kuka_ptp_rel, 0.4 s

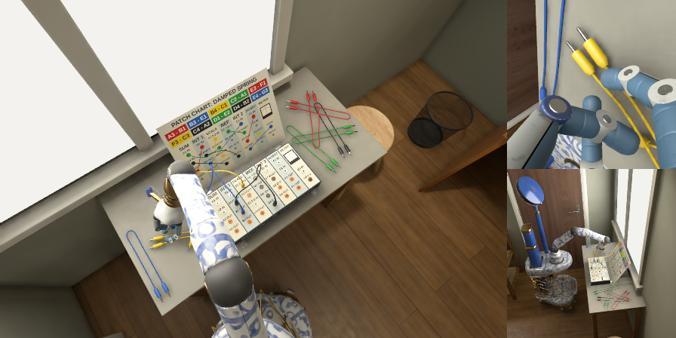R joints 17 42 10 75 26 84 86, 552 34 41, -21 57 -79, -28 -81 -51, 27, tips 0 28 102, 15 9 146, -15 9 146. Torso joints 329. Base. Camera 264 -94 995, 30 -22 -93, -58 -82 1

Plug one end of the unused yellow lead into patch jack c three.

PTP_REL {A1 -7.50, A2 1.59, A3 -4.37, A4 -2.88, A5 -5.27, A6 2.84, A7 16.23}
GRIP(26.1)
